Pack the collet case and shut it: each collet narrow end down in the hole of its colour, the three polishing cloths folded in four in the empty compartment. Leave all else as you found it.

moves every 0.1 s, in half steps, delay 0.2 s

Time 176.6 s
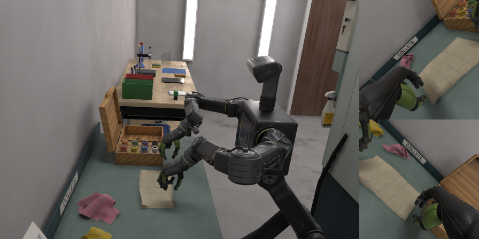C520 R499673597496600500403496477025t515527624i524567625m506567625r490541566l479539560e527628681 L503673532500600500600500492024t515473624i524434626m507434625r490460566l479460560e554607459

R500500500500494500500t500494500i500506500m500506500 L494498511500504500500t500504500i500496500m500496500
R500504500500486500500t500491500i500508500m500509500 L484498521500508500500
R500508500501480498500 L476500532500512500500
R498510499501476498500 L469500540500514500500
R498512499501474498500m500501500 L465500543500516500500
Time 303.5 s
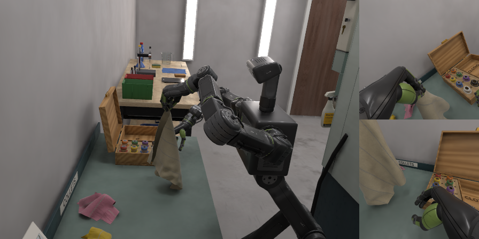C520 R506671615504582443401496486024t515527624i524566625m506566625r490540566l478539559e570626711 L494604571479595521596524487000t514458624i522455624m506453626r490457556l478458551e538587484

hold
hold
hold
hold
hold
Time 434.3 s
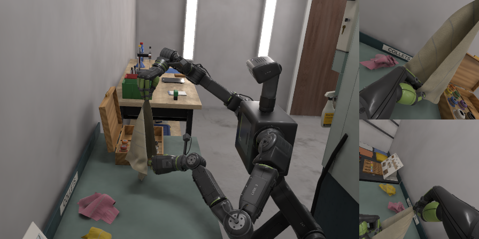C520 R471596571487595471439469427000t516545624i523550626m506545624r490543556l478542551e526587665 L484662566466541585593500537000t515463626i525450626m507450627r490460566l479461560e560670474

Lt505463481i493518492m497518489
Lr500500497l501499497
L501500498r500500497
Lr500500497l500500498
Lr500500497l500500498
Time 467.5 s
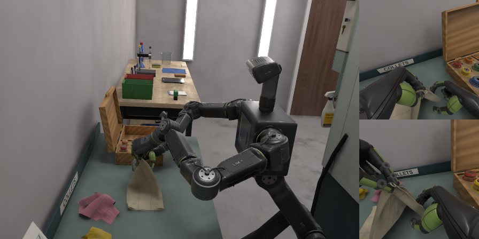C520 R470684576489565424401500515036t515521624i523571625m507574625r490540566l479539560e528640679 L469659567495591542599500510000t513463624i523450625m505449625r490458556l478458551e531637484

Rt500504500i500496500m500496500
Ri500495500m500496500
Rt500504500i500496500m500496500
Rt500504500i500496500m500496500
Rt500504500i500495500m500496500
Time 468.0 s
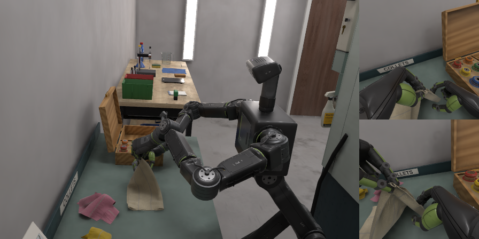C520 R470684575489565424401500515025t515526624i523565625m506568625r490540566l479539560e528640679 L469659567495591542599500510000t513463624i523450625m505449625r490458556l478458551e531637484

Rt500504500m500496500
Rt499504500i500495500m500496500
Rt499504500i500495500m500496500
Rt500504500i500495500m500496500
Rt500504500i500495500m500496500
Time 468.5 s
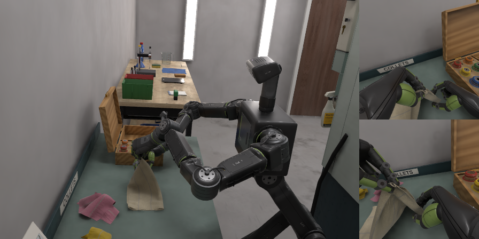C520 R470684575489565424401500515012t515533624i524558625m506562625r490540566l479539560e528640679 L469659567495591542599500510000t513463624i523450625m505449625r490458556l478458551e531637484

Rt500504500i500495500m500496500
Rt500504500i500495500m500495500
Rt500504500i500494499m500495500
Rt500505500i500494499m500495500
Rt500506500m500495500
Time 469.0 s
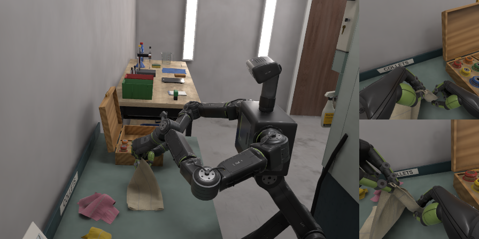C520 R470684575489565424401500515001t515537625i524551626m506555625r490540566l479539560e528640679 L469659567495591542599500510000t513463624i523450625m505449625r490458556l478458551e531637484

Rt500507500m500495500
Rt500504499i499497499m500494500
Rt501511496i498494498m499496498r500500499l500500499
Rt503524490i496489495m498490494r500500497l500500498
Rt504536484i494484493m498486491l501500497
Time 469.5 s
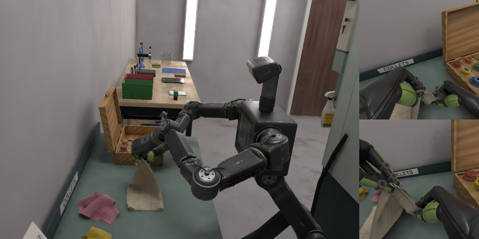C520 R470684575489565424401500515000t514537626i525549625m507550626r490540566l479539560e528640679 L469659567495591542599500510000t513463624i523450625m505449625r490458556l478458551e531637484

Rt505538482i493483492m499484490r500500497
Rr500500497l501501497
hold
Rr500500497l500500498
R501500498r499500497l500500498
Rl500500498
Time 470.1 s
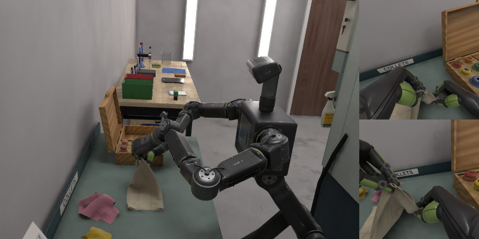C520 R470684575489565424401500515000t513540625i524549625m505550626r491540561l479540555e528640679 L469659567496591542599500510000t513463624i523451625m505449625r490458556l478458551e531637484

Rr500501497l500501498
R501498498r500501498l500501498
Rr500501498
Rr500501499l500501499
R504498497l500501499
R502498496r500501499
Rr499501499
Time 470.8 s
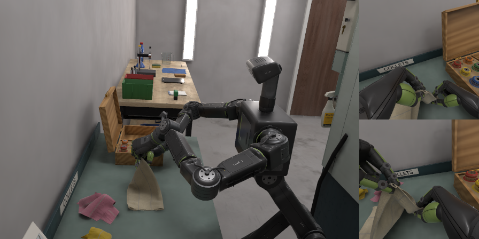C520 R469684575489565424401500515000t513540625i524549625m505550626r490541557l478541551e527640678 L469659567495591542599500510000t513463624i523451625m505449625r490458556l478458551e531637484

Rr499501499
hold
R501500498r500501500
hold
R503498499
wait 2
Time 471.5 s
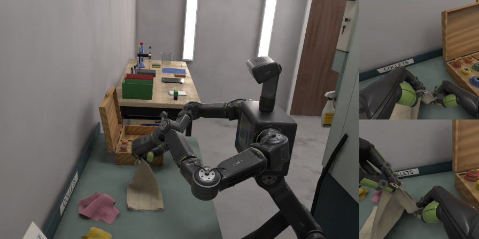C520 R469684574489565424401500515000t513540625i524549625m505550626r490543556l478542551e527641678 L469659567495591542599500510000t513463624i523450625m505449625r490458556l478458551e531637484

R498496499502496501500 L506498497502500501500
R495494497503492499500 L510498494504500502500
R491492495505490498500e485466490 L513498493505498503500
R492492493505490498500 L515500492505498503500
R491490495505488498500 L516500491505498503500
R491490495507488499500 L516500491505498503500
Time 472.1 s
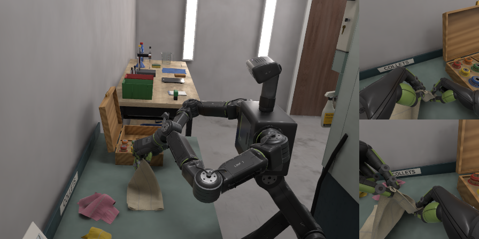C520 R468683574494567426400500509000t513540625i524549625m505550626r490543556l478542551e525637677 L471659566494589544599502511000t513463624i523450625m505449625r490458556l478458551e532638482

R490488493507488499500 L515500492505500503500
R490488490507486499500 L516500491504500505500
R491488488507484499500 L519502490506498506500
R491486488508484498500 L520502488507498504500
R492484486510484499500 L518502487507498504500
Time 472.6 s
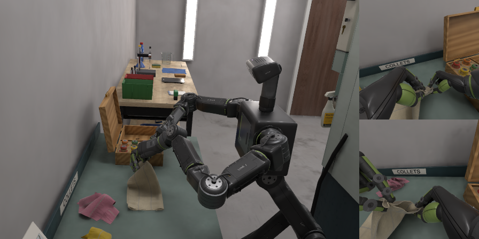C520 R465681572505572430400501495000t513540625i524549625m505550626r490543556l478542551e521625672 L475660564490586549599505513000t513463624i523450625m505449625r490458556l478458551e537641476

R493482483511482501500 L519504485507498504500
R495482479512480502500 L519504485509498505500
R495480477512480502500 L519504485509498505500
R496478473513478505500e491464454 L520506484509498505500
R499480472513478505500e491504475 L518506483509496505500
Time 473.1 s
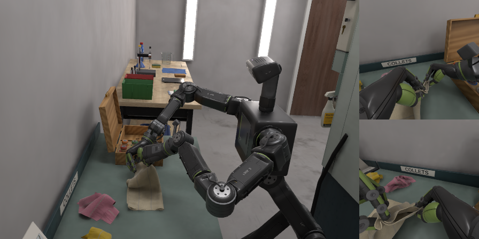C520 R463677567516578440403502478000t513540625i524549625m505550626r490543556l478542551e517606660 L479661560485582555599508515000t513463624i523450625m505449625r490458556l478458551e544644470

R505484471514476503500e490524481 L518506484509498505500
R505484471514476503500e491526479 L518508484509498505500
R506488472512478504500e489524474 L514510483507498504500
R507488470511478506500e491514470 L514508483507498504500
R506490472510482507500 L512506482505498503500
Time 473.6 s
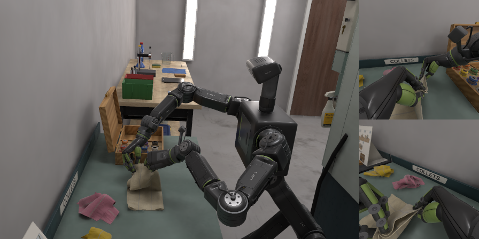C520 R463673559524586455409503458000t513540625i524549625m505550626r490543556l478542551e515610653 L483663555481577561598510518000t513462624i523450625m505449625r490458556l478458551e553647464

R506494472508484507500 L512508482504498502500
R505496473507486508500 L511508483504500502500
R506498476507486508500 L509508484504500502500
R506498476507486508500 L509510484504498502500
R505502478506486506500 L509508484504498502500
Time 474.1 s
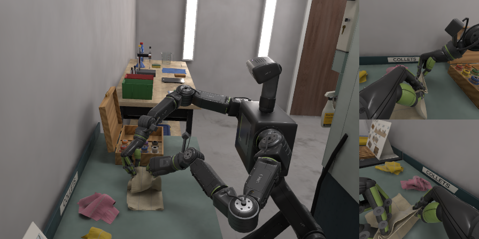C520 R464673551524591466417501444000t513540625i524549625m505550626r490543556l478542551e513611645 L486666550478573564597512520000t514462624i523450625m505449625r490458556l478458551e560647459

R504502480506488506500 L506508485504500502500
R506502481506488506500 L505508487504500502500
R505500482506490506500 L505506487
R504502484504490505500 L506504489503500499500
R505502487504492505500 L506506489504500500500
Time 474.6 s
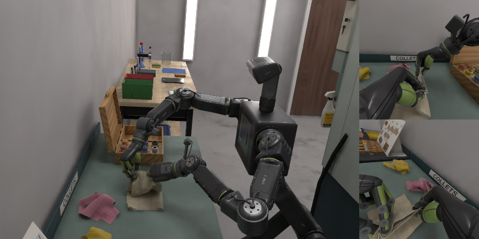C520 R465674546523594474424501435000t512540625i524549625m505550626r490543556l478542551e512613638 L487668545476571566597512521000t514462624i523450625m505449625r490458556l478458551e566647456

R505502487504492505500 L505506491
R504498493 L503502495
hold
hold
hold
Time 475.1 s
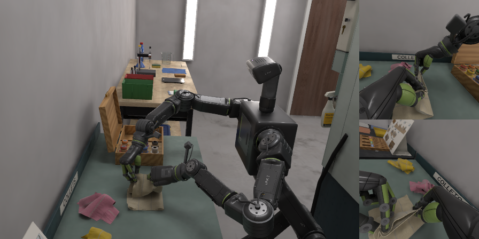C520 R465675543521595478428500431000t512540625i524549625m505550626r490543556l478542551e512614635 L487670543476569568597512522000t513462624i523450625m505449625r490458556l478458551e569646455

hold
hold
L502496505
R503496504
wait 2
L504498502
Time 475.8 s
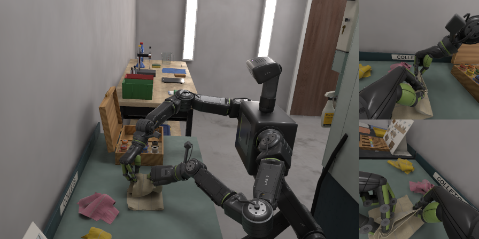C520 R465674543521595478428500431000t512540625i524549625m505550626r490543556l478542551e512613635 L487670543476570568597512522000t513462624i523450625m505449625r490458556l478458551e568646455

R502498501
R502502496499498502500 L504502497502500501500
R502506492 L504506493504500502500
R505510487500498504500 L502512488504500500500
R506510485501496507500 L503514486507502499500
R505512482501496507500 L504516484508502498500
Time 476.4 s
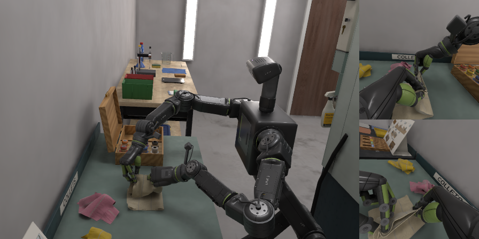C520 R465676541521595478428499430000t512540625i524549625m505550626r490543556l478542551e512614633 L487671542476568569597512522000t514462624i523450625m505449625r490458556l478458551e571646454

R506516481502496505500 L502518483509502500500
R506518481502496505500 L501520485509502500500
R505518482501496507500 L501522485510502499500
R504518484501498507500 L503522486508502498500
R505518487502498505500 L504522488507502499500
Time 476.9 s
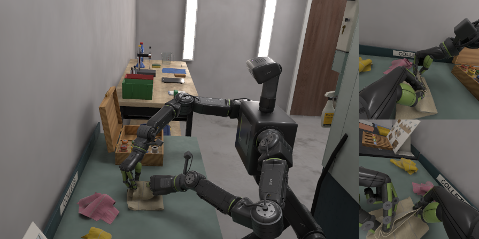C520 R466680536516597480431496428000t512540625i524549625m505550626r490543556l478542551e512617628 L487676537478562575597509521000t513462624i523450625m505449625r490458556l478458551e576645452

R504516488 L503522490504502500500
R502516492500500504500 L502522492504502500500
R503516495502500505500 L501520494505502498500
R503514495503498504500 L502520496505502498500
R502512496501498503500 L502516496
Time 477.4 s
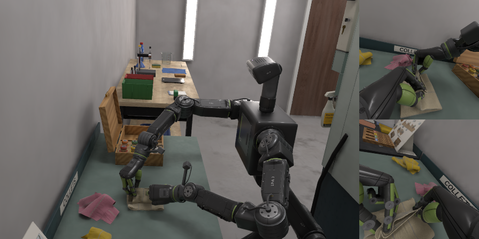C520 R466686532511598481432494427000t512540625i524549625m505550626r490543556l478542551e512619624 L487683534480558579598507520000t513462624i523450625m505449625r490458556l478458551e578646452

R504510497e498516495 L503514499503502499500
R503504499501500503500e499514497 L503508499
R502500501
hold
hold
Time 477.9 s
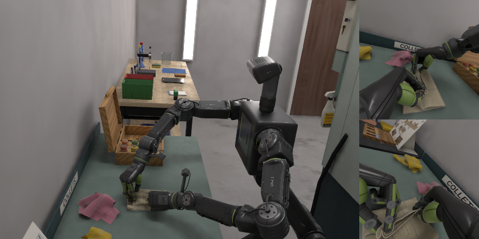C520 R466689531509598482433493426000t512540625i524549625m505550626r490543556l478542551e512622623 L487687533482556581598506518000t513462624i523450625m505449625r490458556l478458551e578646452

hold
Rt506532484i495485493m499487491 Lt505471487i496514494m500512493
R500498500t504514493i499499498m501500496r500500503l501499503e502514496 L504498502t503486494i499501498m501500497r500501504l500500502e499500502
R498498499t503490499i500515501m500515500r500497505l501497505e500522496 L504498500t502507500i501486501m501485500r500502508l501503505
R498498499t502479500i501522501m499516500r500498506l501498507e503518499 L504498500t501517500i500479500m501481500r500501506l501502507
R500498500t502476501i500521500m499521501e502512496 L505498498t501520501i500480500m500481501
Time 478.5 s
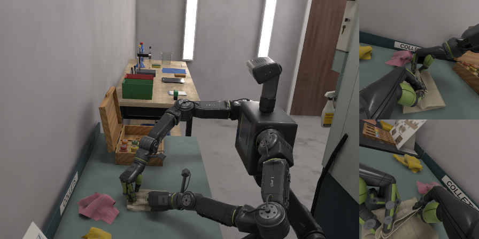C520 R466689530509598482433493426000t513542624i525551625m507553624r490543558l479541552e512624623 L488686533482556581598506518000t514462624i524449625m506446624r490458558l478458552e578646452

R500496500t500485500i499513499m500512500r500500502l500500504e499514493 Lt500513501m500490501r500500502l500500504
R501498498t500496500i499505499m500505500r500500502l500500502e501516494 L504498500t500504500i499495500m500497501r500500502l500500502
R501498498r500500502e500514491 L504498500i500499500r500500502
R499494497r500500502e503512495 L504496497t500499500m500501500r500500502
R500500500r500500502e504514497 Li500501500
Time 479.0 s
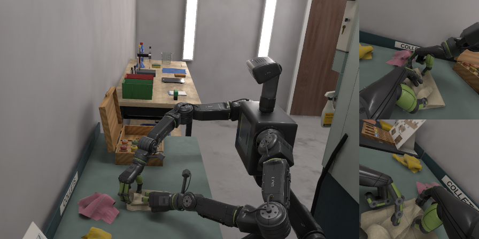C520 R465689530509598483433493426039t515520624i524574625m506574625r490541564l479539559e512627622 L488687532482556581598506518038t515480624i524427625m506427625r490459564l478461559e579645451

R501498498e503512495 L505494496r500501501
R502498496e504512493 L506492489
R503496495499504502500e503510495 L507484479
R505498491e503510490 L507478470
R504498488497504501500e505512491 L509476466
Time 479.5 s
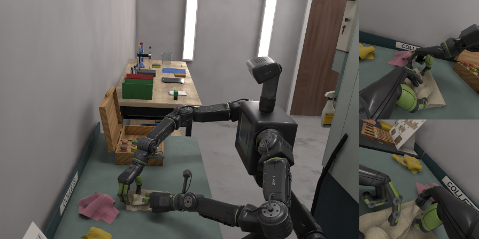C520 R465689528509598482433493426038t515520625i524574625m506573625r490541566l479539560e513630621 L489685530482556581598506518036t515479624i524428625m506427625r490460566l478461559e581641450

R504496488497504501500e504510488 L509472466
R503498490497504501500 L509472466496502500500
R504498493497504501500 L510472469489502499500
R506498494 L510470469488502498500
R506496494500504500500e502508488 L512470474488504496500
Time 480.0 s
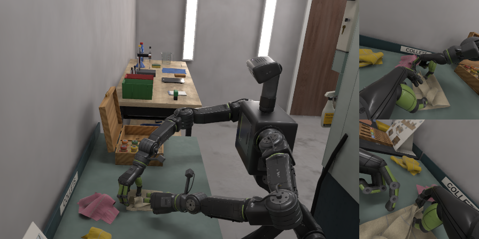C520 R465689525508598480430491429038t515520625i524574625m506573625r490541566l479539560e514631619 L490679519482558580598506518036t515479624i524428625m506427625r490460566l478461559e584628447

R504496493500504500500e504512488 L512468474489504499500
R506498494497504501500e502512492 L510468473489504499500
R506496494e502506492 L511468472488504498500
R506496494497502501500e501504489 L510468473488504498500
R505498496 L508476481492504498500
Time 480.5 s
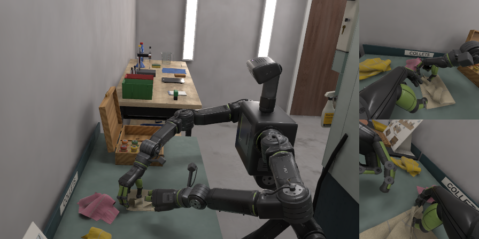C520 R466689522507597479428490432038t515520625i524574625m506573625r490541566l479539560e514633618 L493672510486566574599506514036t515479624i524428625m506427625r490460566l478461559e591624446

R504498497500502500500 L504484488
L503492495498500499500
hold
hold
hold
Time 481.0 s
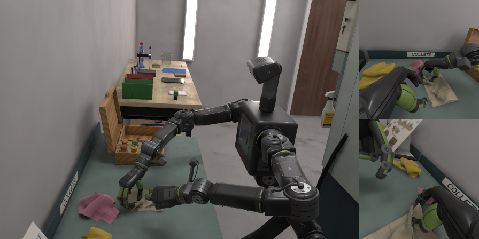C520 R466689521507597478427490433038t515520625i524574625m506573625r490541566l479539560e514633617 L494668506488570570599505512036t515479624i524428625m506427625r490460566l478461559e593623446

hold
R502490496t500494500i500506500m500506500 L503498504498502499500t500506500i500494500m500494500
R501480494500502500500t500492500i500508500m500508500 Lt500510500i500490500m500490500
R500476491 L504496502497504501500
R499474493 L504496502497504501500
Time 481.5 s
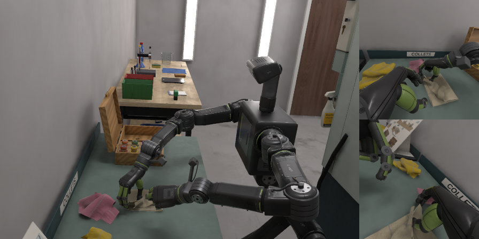C520 R466687520507597478426490433047t515516625i524578625m506578625r490541566l479539560e514632616 L494668506489571570599505511046t515484624i524423625m506422625r490460566l478461559e593623446

R501472494499502502500 L504496502496504500500
R503470499
R503470506500502500500 L503496506496504498500
R504468518500504500500 L502496508496504498500
R507468533498506499500 L501496512494506499500
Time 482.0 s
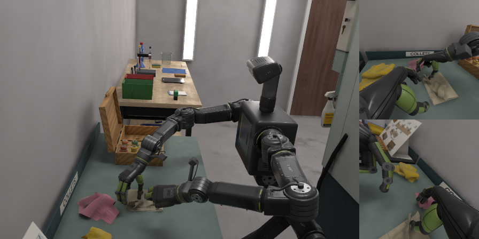C520 R466680519506597478425490434054t515513625i524581625m506581625r490541566l479539560e514628616 L495668506492573568600504507056t515489624i524418625m506418625r490460566l478461559e593623446

R508468552499510497500 L499496515489510499500
R509470571499516497500 L496496520485514499500
R511470588499520497500 L496496525480518498500
R515474602500520496500 L495496531480520498500
R517476607500520496500 L494498533480520498500
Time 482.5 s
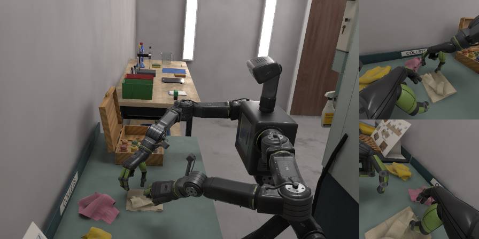C520 R468672534504597476418490444054t515513625i524581625m506581625r490541566l479539560e511622633 L494668510500580560600503495056t515489624i524418625m506418625r490460566l478461559e587624446

R519480608500522496500 L493500535479518498500
R519484604500520496500 L491500538478518499500
R519488595501516494500 L490502540478520502500
R517492582503514495500 L491504543478520502500
R517496569505512496500 L491504543478520499500e442492519
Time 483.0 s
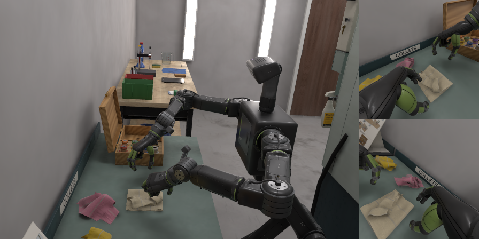C520 R472668562504597475408493461054t515513625i524581625m506581625r490541566l479539560e515618658 L492669518510590542597500477056t515489624i524418625m506418625r490460566l478461559e574624449

R516500559504510497500 L489506542478520499500e439490524
R515504552504510497500 L490508540478518502500
R515506544504510497500 L491508541481516501500
R515504535502510496500 L492508539481516501500
R513504530502510496500 L491508538481516501500
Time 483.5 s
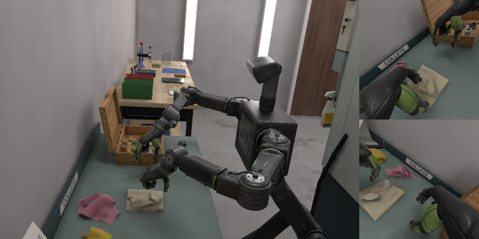C520 R476668577504597478405497470054t515513625i524581625m506581625r490541566l479539560e520617670 L489671528515597521592494460056t515489624i524418625m506418625r490460566l478461559e559623455

R512506525504508497500 L491506534484514500500
R510506524503508499500 L495506531486514501500
R510504519501506498500 L494506528487512502500
R511504517501506498500 L496504525488510501500
R508502511 L499502515493506501500
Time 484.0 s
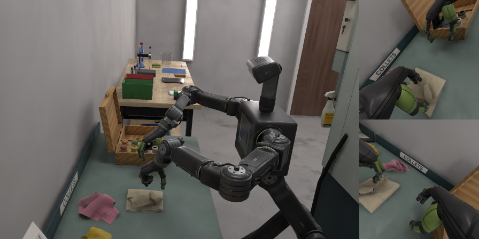C520 R479670584504598479402499478054t515513625i524581625m506581625r490541566l479539560e522617674 L487674537516599504585488449056t515489624i524418625m506418625r490460566l478461559e548622463

hold
hold
hold
hold
L509506509493504505500
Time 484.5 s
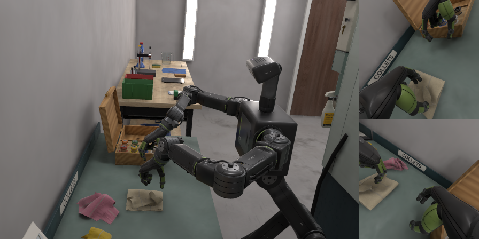C520 R479670585504598480402500480054t515513625i524581625m506581625r490541566l479539560e523617675 L486675538516599500584487447056t515489624i524418625m506418625r490460566l478461559e546621464

L517514518486508508500
L520518522483512511500
L516520520483512511500
L516520518484510512500
L515520515485508510500
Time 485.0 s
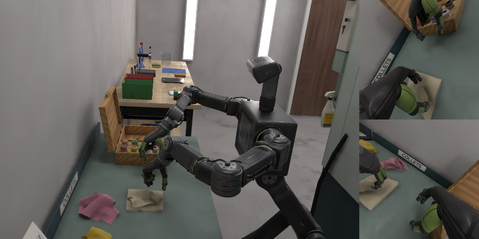C520 R479670585504598480402500480054t515513625i524581625m506581625r490541566l479539560e523617675 L489679542508599488581487442056t515489624i524418625m506418625r490460566l478461559e543621467

L511518513490506506500
L509518509
L505518503e497500501
Re500502500 L505516498e501502498
L504512493
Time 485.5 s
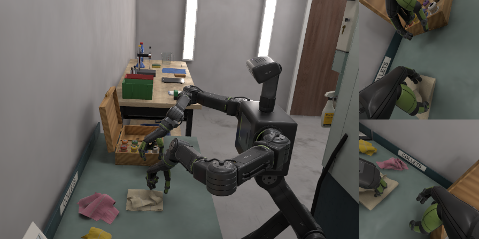C520 R479670585504598479402500480054t515513625i524581625m506581625r490541566l479539560e523618675 L491685544502598481579486440056t515489624i524418625m506418625r490460566l478461559e541623469

L504510488
L505508482
L506504476
L509500471
L511498467
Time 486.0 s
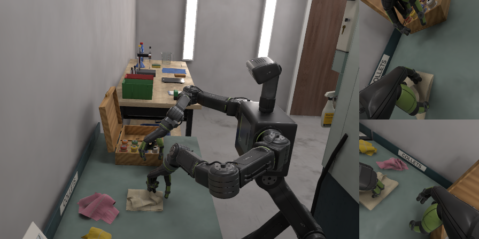C520 R479670585504598479402500480054t515513625i524581625m506581625r490541566l479539560e523618675 L492688540502598481579486440056t515489624i524418625m506418625r490460566l478461559e543624466

L511498467
L511496467
L512496465500494500500
L513496468500488500500
L515498472500484500500
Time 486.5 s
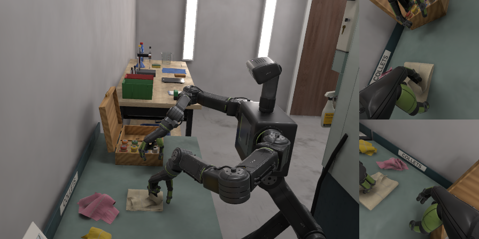C520 R479670585504598480402500480054t515513625i524581625m506581625r490541566l479539560e523618675 L494687531503598481580487441056t515489624i524418625m506418625r490460566l478461559e551624460

L515498472500484500500
L514496474500484500500
L513494475500486500500
L513494475
L514494474
